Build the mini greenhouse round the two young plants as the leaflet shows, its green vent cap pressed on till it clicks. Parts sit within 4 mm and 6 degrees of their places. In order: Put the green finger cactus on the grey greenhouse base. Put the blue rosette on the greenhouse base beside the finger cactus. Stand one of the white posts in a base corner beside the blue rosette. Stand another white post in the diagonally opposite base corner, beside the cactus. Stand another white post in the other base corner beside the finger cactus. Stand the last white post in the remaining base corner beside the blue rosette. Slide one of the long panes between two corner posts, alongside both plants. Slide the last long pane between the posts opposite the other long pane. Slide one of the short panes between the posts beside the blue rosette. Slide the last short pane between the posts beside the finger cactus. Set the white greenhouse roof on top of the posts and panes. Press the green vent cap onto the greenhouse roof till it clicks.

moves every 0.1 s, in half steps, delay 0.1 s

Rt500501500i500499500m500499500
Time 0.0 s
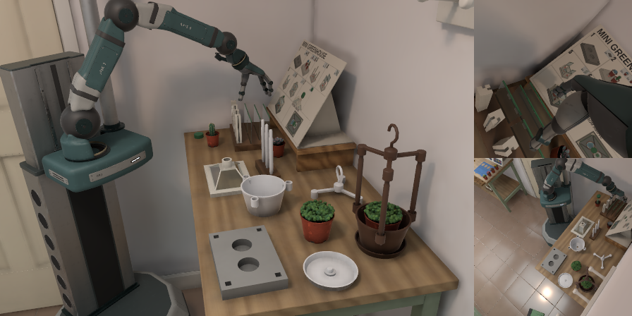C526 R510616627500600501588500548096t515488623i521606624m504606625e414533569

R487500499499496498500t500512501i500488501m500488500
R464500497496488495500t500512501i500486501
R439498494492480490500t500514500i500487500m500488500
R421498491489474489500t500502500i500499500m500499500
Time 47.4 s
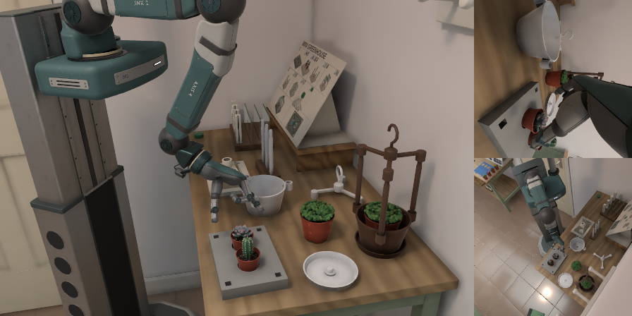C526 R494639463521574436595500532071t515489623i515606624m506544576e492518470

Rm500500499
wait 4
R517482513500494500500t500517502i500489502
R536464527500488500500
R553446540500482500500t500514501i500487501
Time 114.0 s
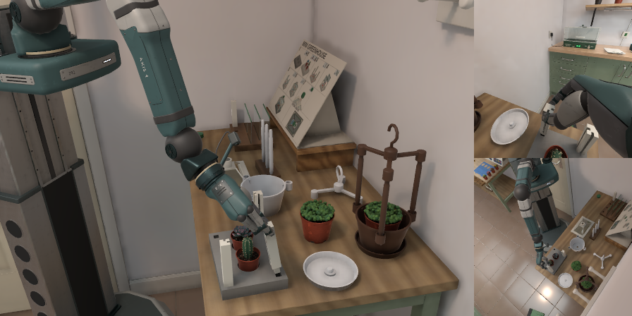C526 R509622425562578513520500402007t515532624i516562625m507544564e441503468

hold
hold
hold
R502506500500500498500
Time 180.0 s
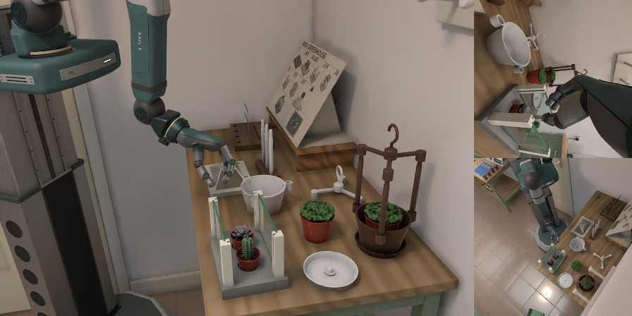C526 R482617470523580445597484517016t515531625i523562625m506563625e449490488

R476500600532500495500
R472506601532500497500
R468512599532500499500
R463518595530500502500
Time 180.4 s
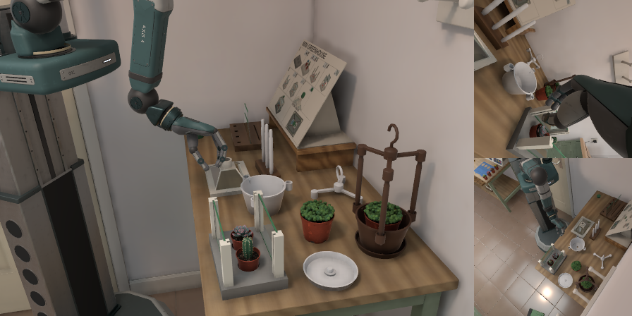C526 R477618491526589463597478513016t515531625i523562625m506563625e452489499

R463522587528500502500
R468522571524500502500
R474518552518500503500
R486512529510500501500
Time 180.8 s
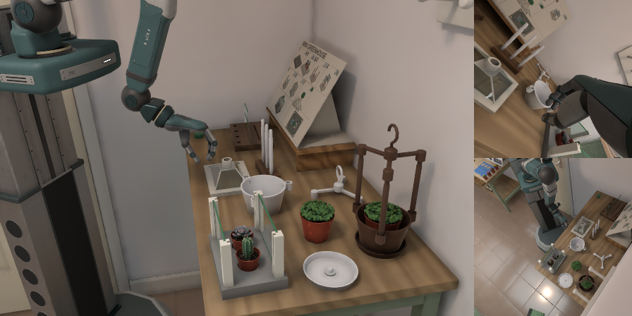C526 R470622509524595481597477508016t515531625i523562625m506563625e456493509

hold
hold
hold
B500500501
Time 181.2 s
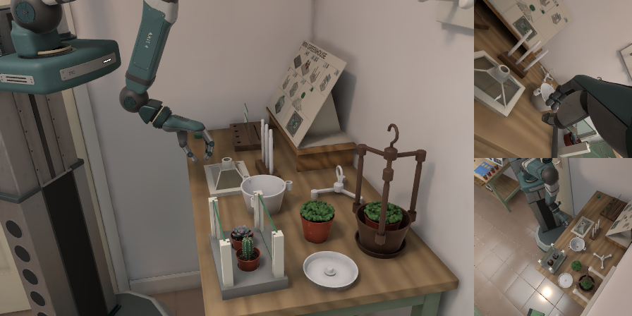C526 R468623513524596486597477507016t515531625i523562625m506563625e457495512

B500500511
B500500528
B500500546
B500500557
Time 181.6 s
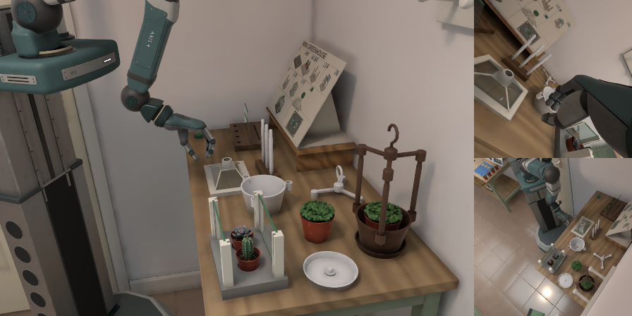C526 R469623518525596487597477511016t515531625i523562625m506563625e457495515

R500498502 B500500560
B500500554
B500500540
B500500520
